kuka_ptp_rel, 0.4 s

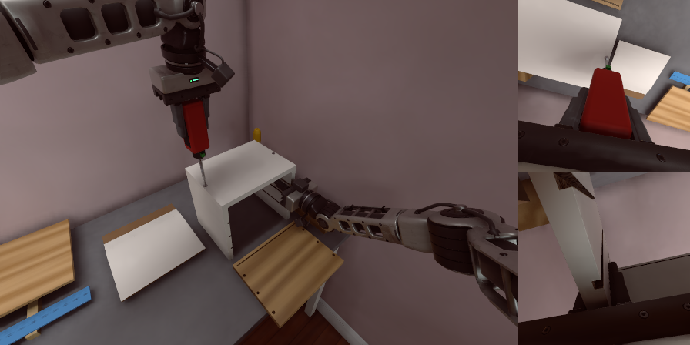R joints 57 30 -98 52 74 39 6, 663 -168 902, 86 50 3, -50 86 1, 15. L joints 110 5 -100 54 -78 93 -100, 566 48 1147, 14 9 -99, -55 84 -1, 42. Torso joints 466. Base. Head -10 38. Camera 124 -15 1352, 78 -14 -61, -17 -99 0

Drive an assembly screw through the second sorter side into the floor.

R: GRIP(0.0)
L: PTP_REL {A1 -0.06, A2 0.01, A3 -0.02, A4 0.09, A5 -0.04, A6 -0.07, A7 0.07}
L: GRIP(31.7)
